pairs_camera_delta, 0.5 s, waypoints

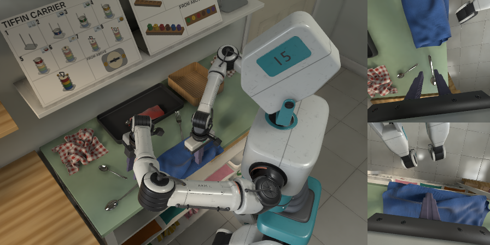R 64 165 1403, -1 68 74, -75 48 -45, 0. L -196 192 1244, -21 72 66, 64 61 -46, 36. Base. Camera 1942, 0 -67 -74

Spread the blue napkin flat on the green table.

R: position x=+8 y=+6 z=-3 rotation rx=-0.1 ry=+0.1 rz=-0.2 | L: position x=+0 y=+0 z=+0 | base forward=+0 left=+0 turn_left=+0.0
